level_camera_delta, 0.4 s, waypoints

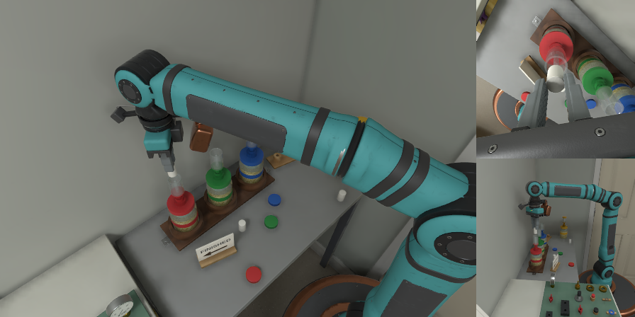R -172 513 467, 0 100 -1, -6 1 100, 21. Camera 1595, -1 73 68, 100 2 0

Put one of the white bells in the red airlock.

R500511500500500500497
